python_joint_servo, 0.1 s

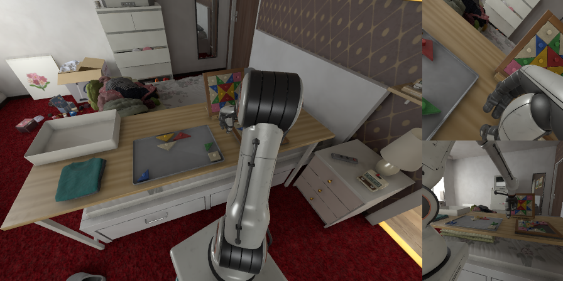R joints 40 19 109 42 30 -82, 584 -325 88, 3 -2 -100, 99 -13 3, 21, tips 21 45 176, 34 88 178, 9 88 178, -14 57 94, -31 55 84. Torso joints 460. Base. Camera 11 114 728, 60 -35 -72, -50 -86 0
arm.servo_j([0.705, 0.339, 1.904, 0.740, 0.517, -1.431])
arm.gripper.move(0.021)
arm.move_thumb(0.021, 0.045, 0.176)
arm.move_index(0.034, 0.088, 0.178)
arm.move_middle(0.009, 0.088, 0.178)
arm.move_ring(-0.014, 0.057, 0.094)
arm.move_little(-0.031, 0.055, 0.084)
torso.move(0.460)
base.move(0.000, 0.000, 0.000)

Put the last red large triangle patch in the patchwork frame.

arm.servo_j([0.618, 0.342, 1.903, 0.752, 0.496, -1.402])
arm.move_thumb(0.022, 0.045, 0.176)
arm.move_little(-0.030, 0.055, 0.084)
